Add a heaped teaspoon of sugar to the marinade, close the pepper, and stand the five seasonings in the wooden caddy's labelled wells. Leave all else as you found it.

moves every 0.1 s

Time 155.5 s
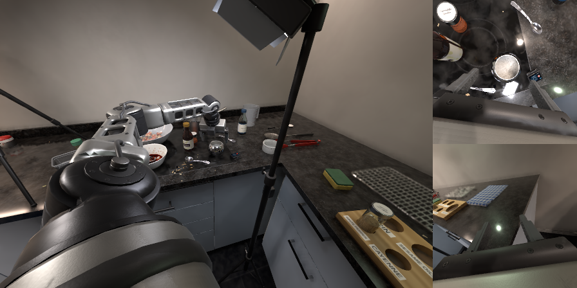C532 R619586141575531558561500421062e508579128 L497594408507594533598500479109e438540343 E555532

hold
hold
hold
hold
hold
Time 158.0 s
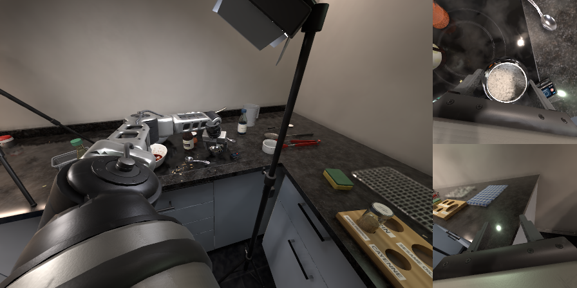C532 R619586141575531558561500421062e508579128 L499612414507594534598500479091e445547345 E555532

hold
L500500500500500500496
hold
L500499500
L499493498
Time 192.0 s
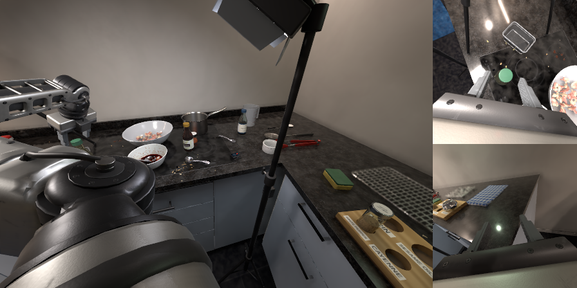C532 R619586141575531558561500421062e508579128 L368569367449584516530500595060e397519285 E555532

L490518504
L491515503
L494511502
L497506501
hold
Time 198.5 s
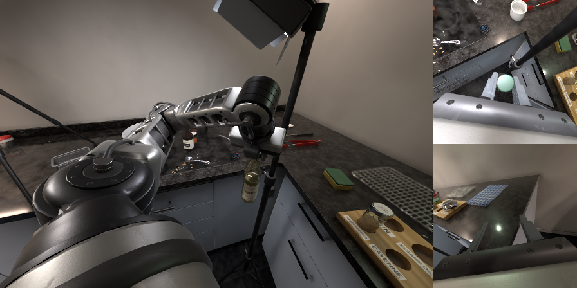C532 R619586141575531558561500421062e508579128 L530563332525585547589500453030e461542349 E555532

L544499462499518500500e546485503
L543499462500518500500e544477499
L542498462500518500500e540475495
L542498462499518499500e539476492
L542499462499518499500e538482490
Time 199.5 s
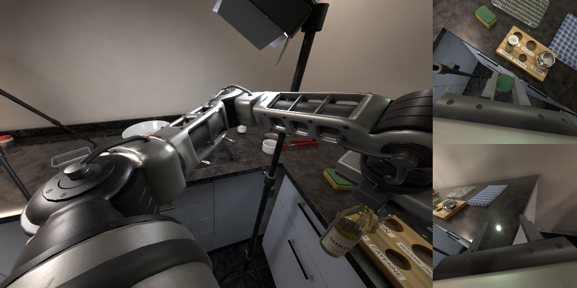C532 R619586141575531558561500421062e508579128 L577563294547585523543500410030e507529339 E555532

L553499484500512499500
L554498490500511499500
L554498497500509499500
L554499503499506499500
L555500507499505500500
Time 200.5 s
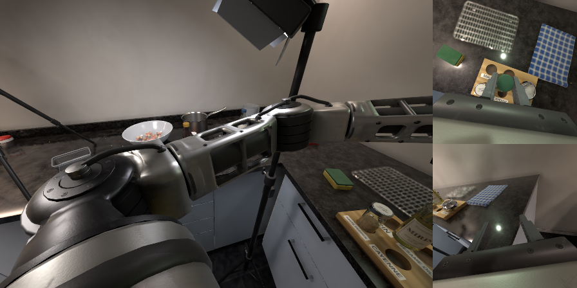C532 R619586141575531558561500421062e508579128 L629563300551585511522500402030e532530314 E555532

L520500531
L517499532
L513499527
L508500519
L503500509
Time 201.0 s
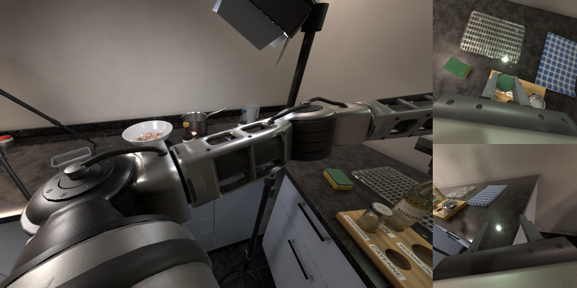C532 R619587141575531558561500421062e508579128 L636564313552585512522500402030e536529306 E555532

hold
L500499501
L500499501
hold
hold
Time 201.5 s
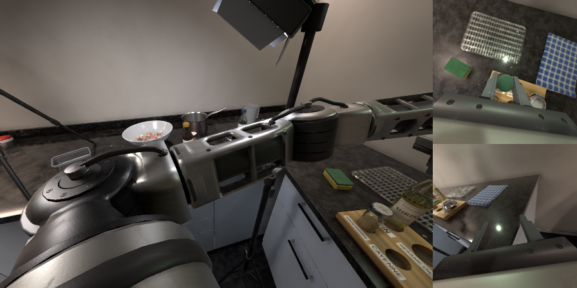C532 R619586141575531558561500421062e508579128 L636564313552585512522500402030e536529305 E555532

hold
L500498499
hold
hold
hold
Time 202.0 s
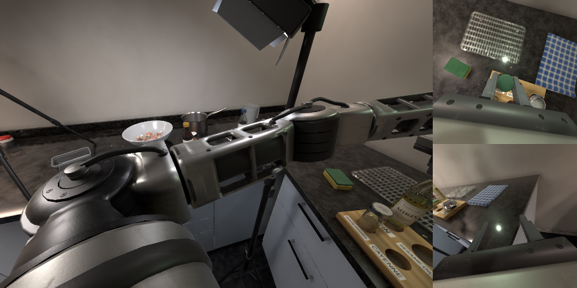C532 R619586141575531558561500421062e508579128 L636564313552585512522500402030e537529305 E555532

hold
hold
hold
hold
hold
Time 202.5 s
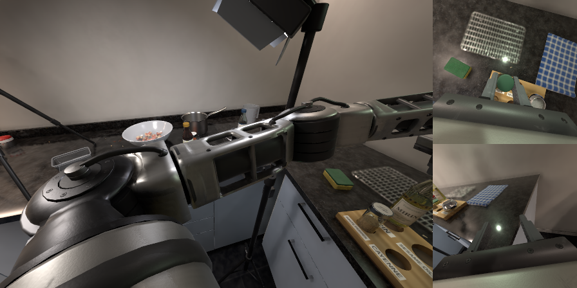C532 R619586141575531558561500421062e508579128 L636564313552585512522500402030e537529305 E555532

hold
hold
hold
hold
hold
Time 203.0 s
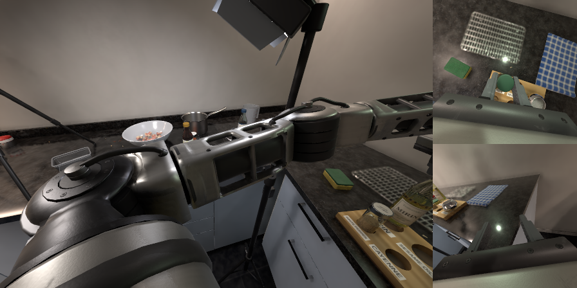C532 R619586141575531558561500421062e508579128 L636564313552585512522500402030e537529305 E555532

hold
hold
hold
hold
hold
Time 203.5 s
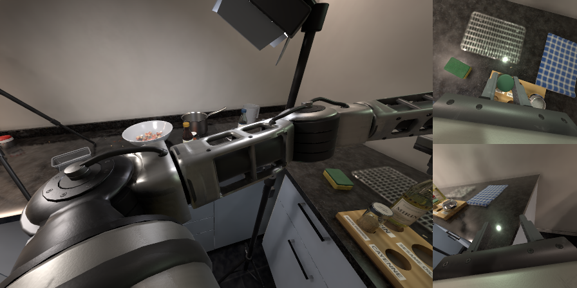C532 R619586141575531558561500421062e508579128 L636564313552585512522500402030e537529305 E555532

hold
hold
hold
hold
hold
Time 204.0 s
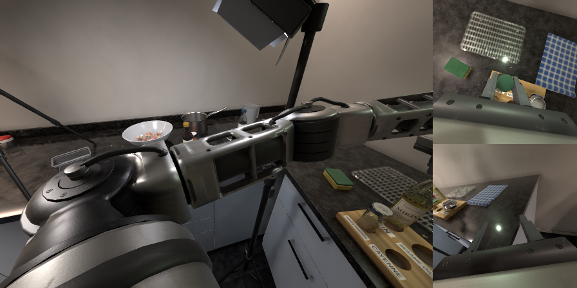C532 R619586141575531558561500421062e508579128 L636564313552585512522500402030e537529305 E555532

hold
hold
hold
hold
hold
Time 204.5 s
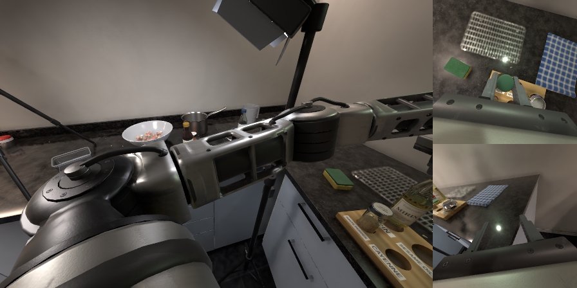C532 R619586141575531558561500421062e508579128 L636564313552585512522500402030e537529305 E555532

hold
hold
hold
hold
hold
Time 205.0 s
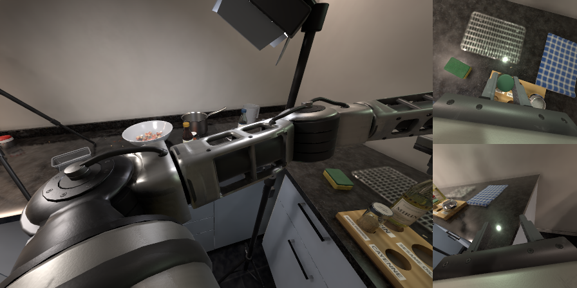C532 R619586141575531558561500421062e508579128 L636564313552585512522500402030e537529305 E555532

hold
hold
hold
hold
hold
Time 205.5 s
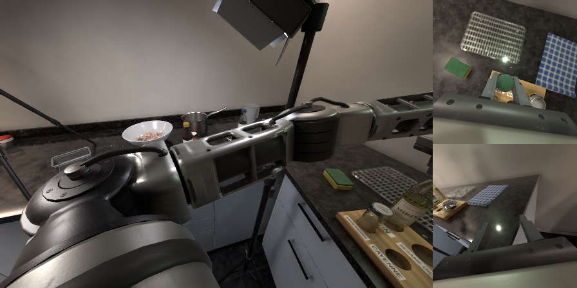C532 R619586141575531558561500421062e508579128 L636564313552585512522500402030e537529305 E555532

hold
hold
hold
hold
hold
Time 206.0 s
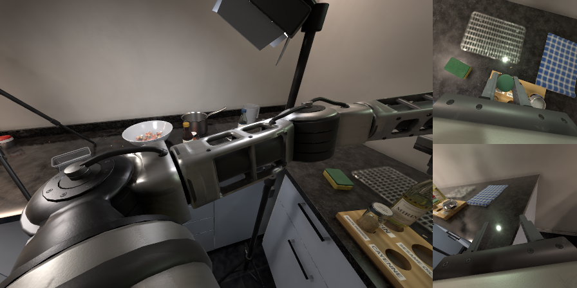C532 R619586141575531558561500421062e508579128 L636564313552585512522500402030e537529305 E555532

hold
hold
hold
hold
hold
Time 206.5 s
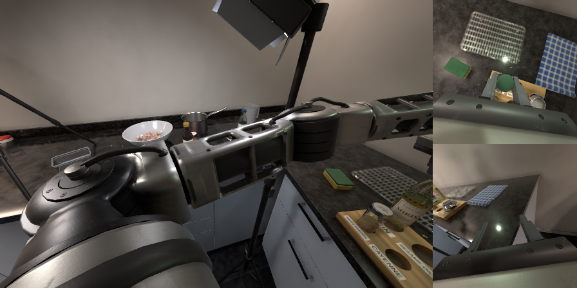C532 R619586141575531558561500421062e508579128 L636564313552585512522500402030e537529305 E555532

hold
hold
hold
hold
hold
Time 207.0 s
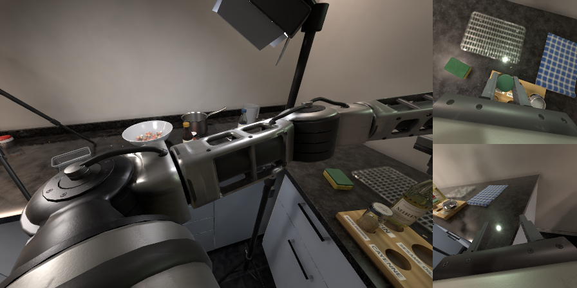C532 R619586141575531558561500421062e508579128 L636564313552585512522500402030e537529305 E555532

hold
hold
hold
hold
L499501500
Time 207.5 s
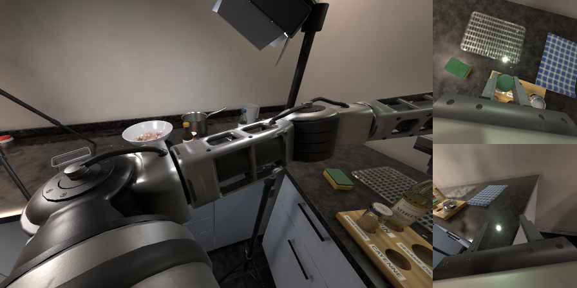C532 R619586141575531558561500421062e508579128 L636564313552585512522500402030e537529305 E555532

L499504500
L499505500
L499505500499500500500
L499504501
L500504501
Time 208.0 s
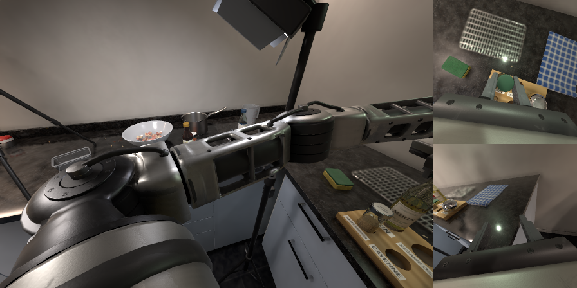C532 R619586141575531558561500421062e508579128 L636567313552585511522499402030e536531307 E555532

L500504500
L500505499
L499505500
L499505500
L500504500
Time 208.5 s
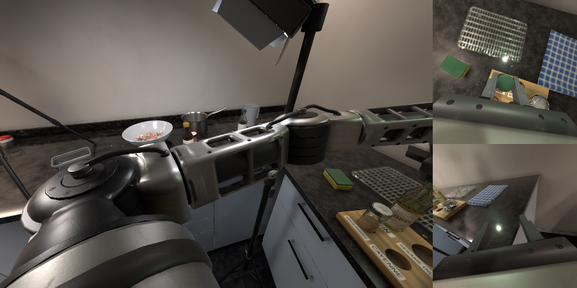C532 R619586141575531558561500421062e508579128 L636569313552585511522499402030e536532307 E555532

L500505500
L500507500
L500510500
L500500500500500500500
hold
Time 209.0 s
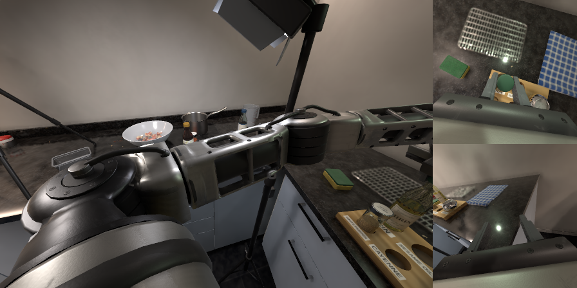C532 R619587141575531558561500421062e509579128 L636570313552584511522500402030e536532308 E555532

hold
hold
hold
hold
hold
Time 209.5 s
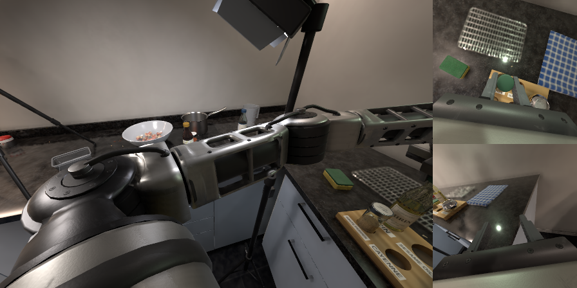C532 R619586141575531558561500421062e508579128 L636569313552585511522500402030e536532308 E555532

hold
hold
hold
hold
L500501500
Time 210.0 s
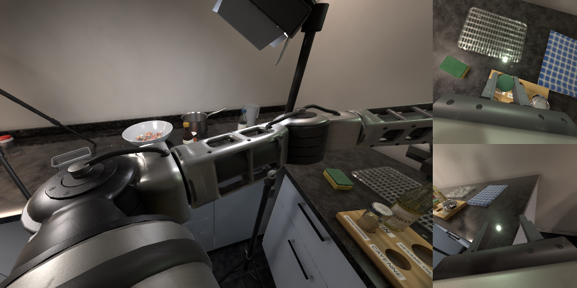C532 R619586141575531558561500421062e508579128 L636569313552585511522500402030e536532308 E555532

L500502500
hold
L499503501500500501500
L500503500
hold
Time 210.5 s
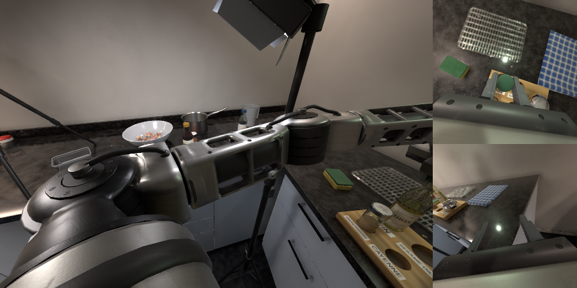C532 R619586141575531558561500421062e508579128 L636570313552585511522500402030e536532307 E555532

L499503500
L498502500
L499503501
L500503502
hold
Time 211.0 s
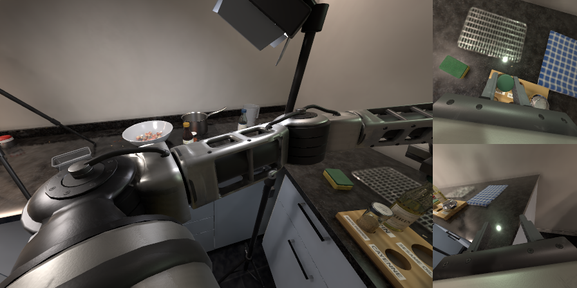C532 R619586141575531558561500421062e509579128 L636570313552585511522499402030e536532308 E555532

L501503501
hold
L500502500
L500502499
L499502499
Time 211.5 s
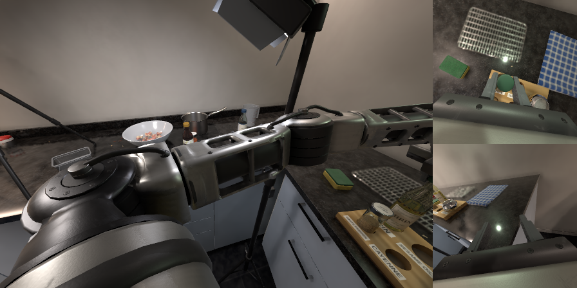C532 R619586141575531558561500421062e508579128 L636569313552585511522500402030e536532307 E555532

L499503499
L498503499
hold
L498503500
L498503501
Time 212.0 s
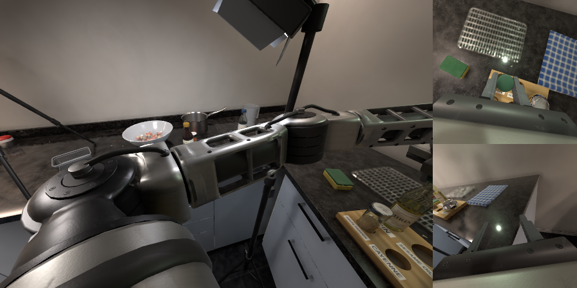C532 R619586141575531558561500421062e508579128 L636569313552584511522500402030e536532308 E555532

hold
L499503502
L499503502
L499503503
L499503503
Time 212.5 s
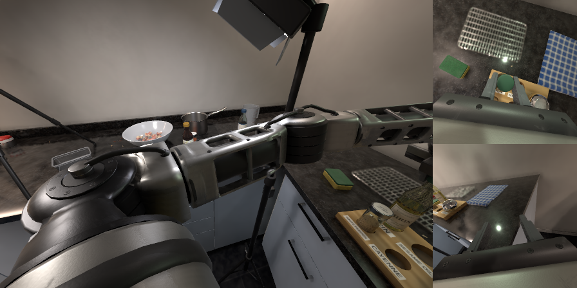C532 R619586141575531558561500421062e508579128 L636569313552585511521499402030e536533308 E555532

L500503503
L501503503
hold
L501503502
L502502501
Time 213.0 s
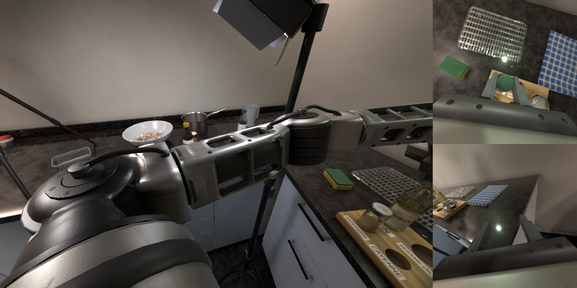C532 R619586141575531558561500421062e508579128 L636570314552585510522499402030e536532307 E555532

hold
L501502500
hold
L501503501
hold
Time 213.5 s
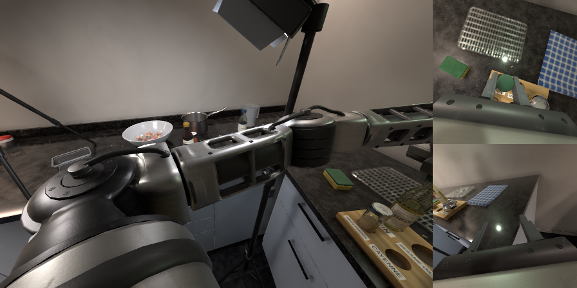C532 R619586141575531558561500421062e508579128 L637570313552585511522499402030e537532306 E555532

hold
hold
L500502500
L500503499
L499503499
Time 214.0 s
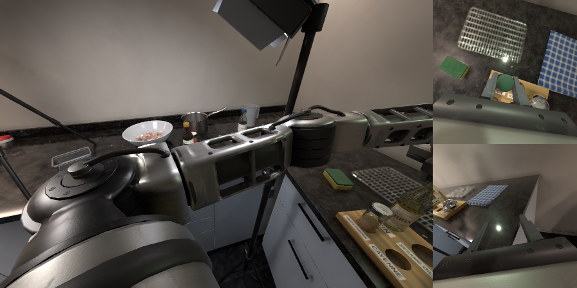C532 R619586141575531558561500421062e508579128 L637570313552585511522500402030e537532305 E555532

L499503498
L500503498
L500503498
L499503497
L498503497
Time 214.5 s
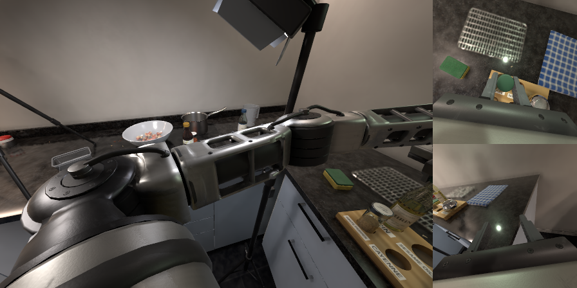C532 R619586141575531558561500421062e508579128 L637569312552585512522501402030e537532306 E555532

L498503498
L498503499
L498503499
L497503499
hold
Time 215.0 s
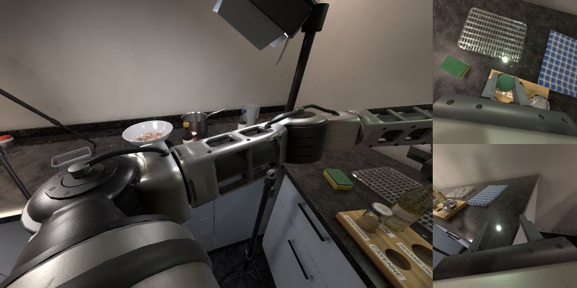C532 R619586141575531558561500421062e508579128 L636569312552584512522500402030e536532308 E555532

hold
L499503501
hold
L498503502
L498503502
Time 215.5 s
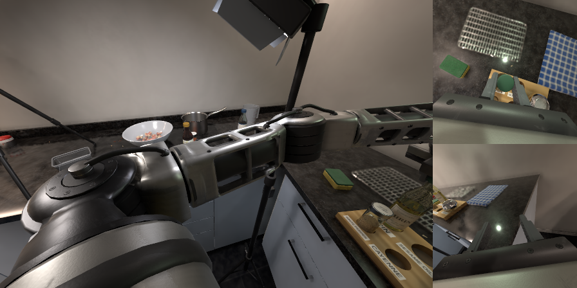C532 R619586141575531558561500421062e508579128 L635569313552584511522500402030e535533309 E555532

L499503503
L500503504
hold
L500503503
L500503503
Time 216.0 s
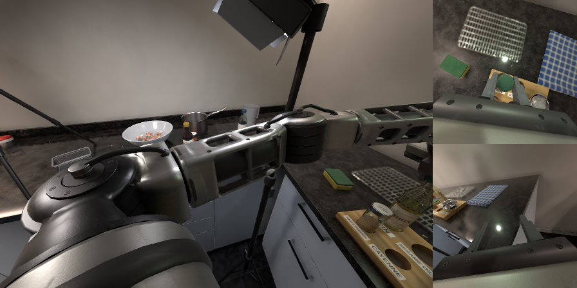C532 R619586141575531558561500421062e508579128 L636569313552585510522499402030e535532309 E555532

L500503504
L501503504
L502502503
hold
hold
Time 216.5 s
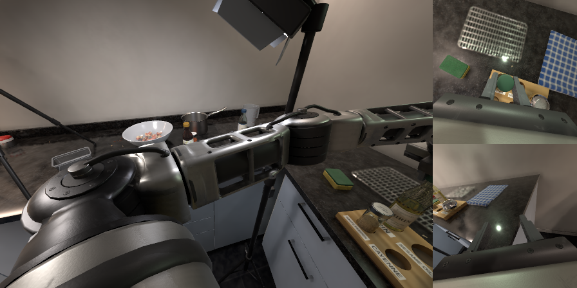C532 R619586141575531558561500421062e508579128 L636570314552585510522499402030e536532307 E555532

L500502502
hold
L500503501
hold
hold
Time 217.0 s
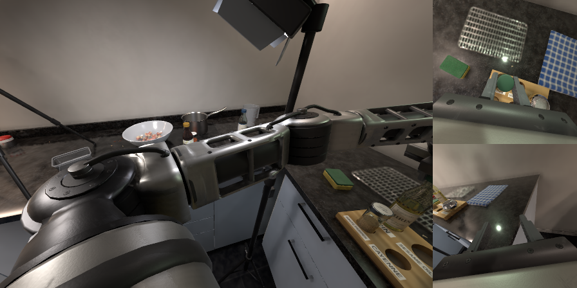C532 R619586141575531558561500421062e509579128 L636570314552585511522499402030e536532307 E555532

L501503502
L502503501
L502503501
L500503502
hold
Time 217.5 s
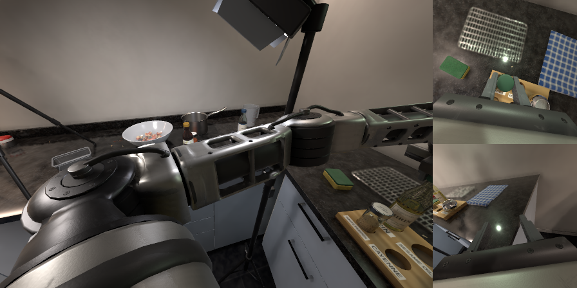C532 R619586141575531558561500421062e508579128 L637570314552585511522499402030e537532306 E555532

L500502501
L500503501
hold
L501503500
L501503500500499500500
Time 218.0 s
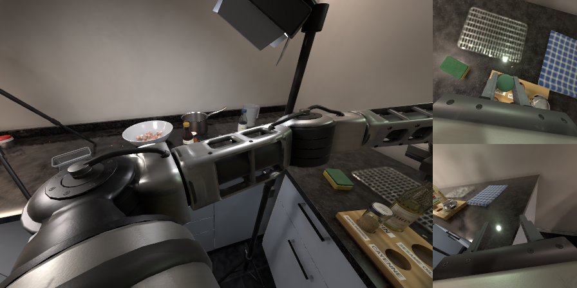C532 R619586141575531558561500421062e509579128 L637570314552585511522499402030e537532306 E555532

L501502500
L502502499
L502503498
L500502498
L499502500
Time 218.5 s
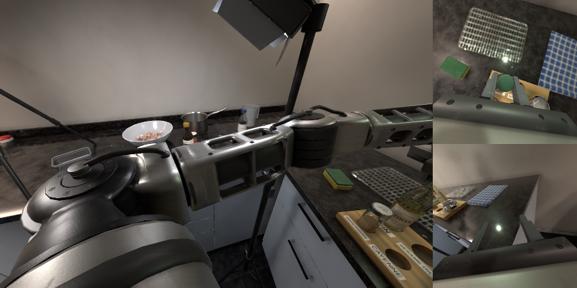C532 R619586141575531558561500421062e508579128 L637570313552585512522500403030e537532305 E555532

hold
L500503500
hold
L500503499
L500503498
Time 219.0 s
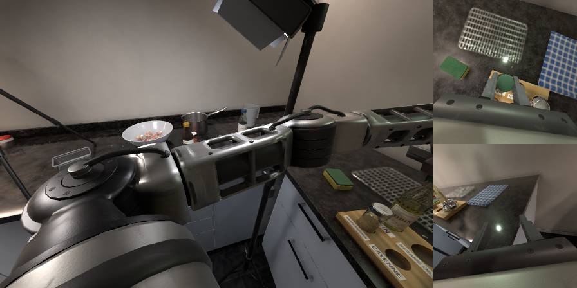C532 R619586141575531558561500421062e508579128 L637570313552585512522500403030e537532306 E555532

L501503496
L500503496
hold
L500503497
L499503496
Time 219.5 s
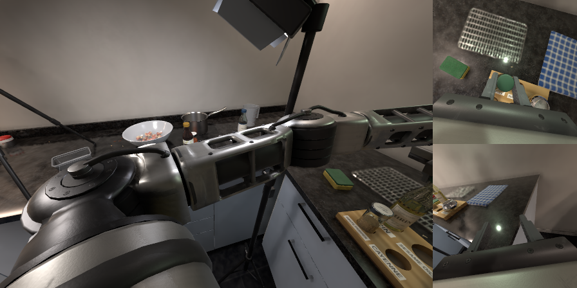C532 R619586141575531558561500421062e509579128 L637570312552585512522501403030e537532305 E555532

hold
L498503498
L498503498
L498503498
L498503499
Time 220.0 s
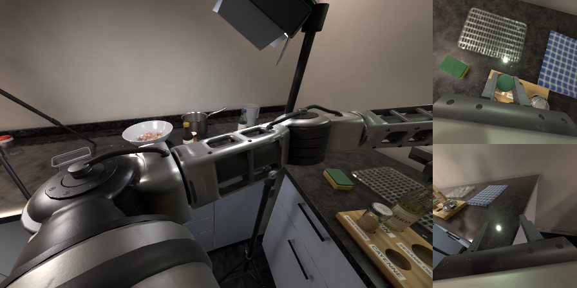C532 R619586141575531558561500421062e508579128 L636570312552584512522501403030e536532307 E555532

L498503499
L498503499
L497503499499500501500
hold
L498503501
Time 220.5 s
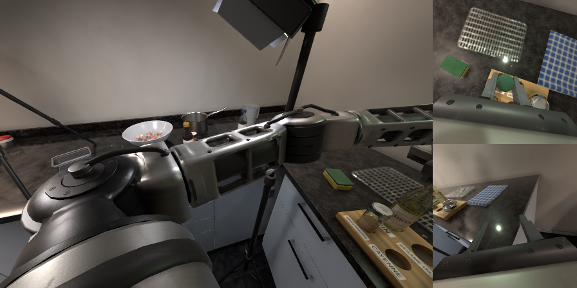C532 R619586141575531558561500421062e508579128 L636569312552584512522500402030e535533309 E555532

hold
L498503502
hold
L498503502
L499503502
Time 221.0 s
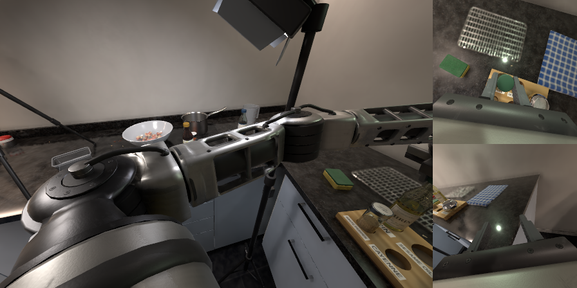C532 R619586141575531558561500421062e508579128 L635569313553584511522499402030e535533310 E555532

L499503502
L499503502
L499503503
L499503504
hold
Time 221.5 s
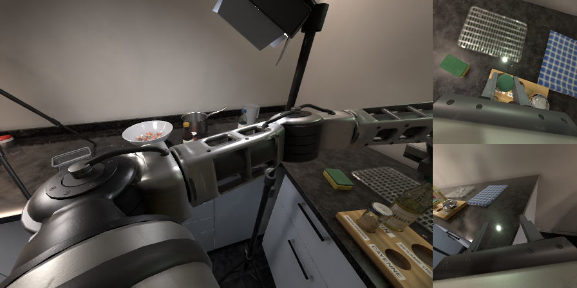C532 R619586141575531558561500421062e508579128 L635569313552585511522499402030e535533310 E555532

L500503503
L500503504
L501503504
hold
L501502502
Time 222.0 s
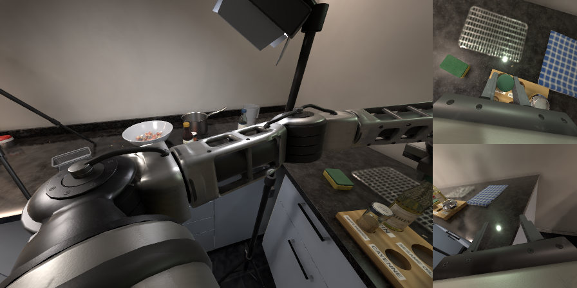C532 R619586141575531558561500421062e508579128 L635570314552585511522499402030e535532309 E555532

L501502503
L501502503
L501502503
L501502502
L500502501
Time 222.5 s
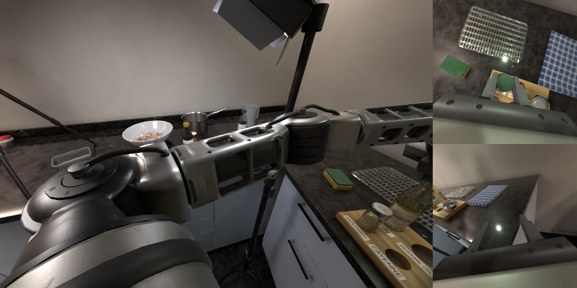C532 R619586141575531558561500421062e508579128 L636570314552585511522499403030e536532308 E555532

hold
L500503501
hold
hold
L501503502
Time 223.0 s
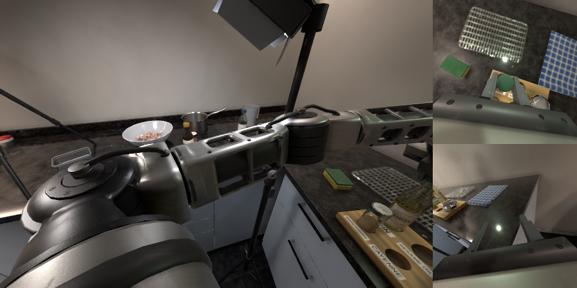C532 R619586141575531558561500421062e508579128 L636570314552585511522499402030e536532308 E555532

L502503502
hold
L500502501
L499502501
hold
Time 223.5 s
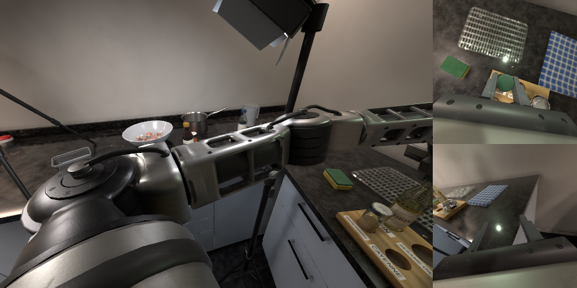C532 R619586141575531558561500421062e508579128 L636570314552585511522499402030e536532307 E555532

hold
L500503501
L501503501
L502503501
L502503500
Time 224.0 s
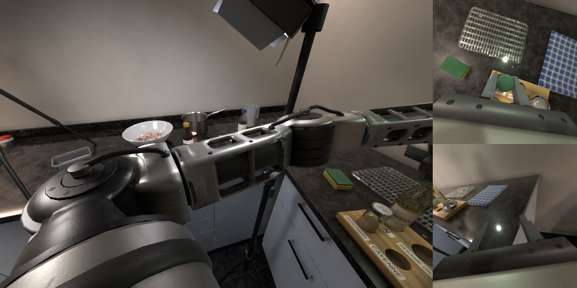C532 R619586141575531558561500421062e509579128 L637570314552585511522499402030e537532306 E555532

hold
L502502500
L502502499
hold
L501502498
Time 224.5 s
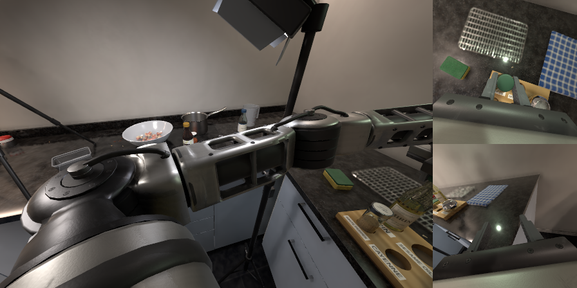C532 R619586141575531558561500421062e508579128 L637570314551585512522500402030e537532304 E555532

hold
L500503498
L501503497
hold
L500503497
